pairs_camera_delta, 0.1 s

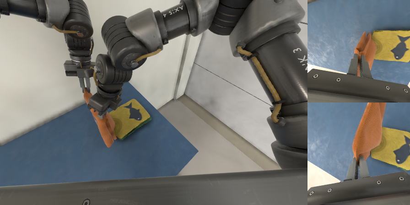R -195 44 431, -44 63 64, 31 -57 76, 7. L -303 -57 508, -18 82 55, 91 -8 42, 7. Base. Head -3 53. Camera 1446, 0 -61 -80

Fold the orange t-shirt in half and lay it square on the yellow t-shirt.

R: position x=-9 y=-1 z=-12 rotation rx=+0.2 ry=-1.1 rz=+0.9 | L: position x=-9 y=-1 z=-12 rotation rx=-1.2 ry=-0.3 rz=-0.4 grip=-1 | base forward=+0 left=+0 turn_left=+0.0
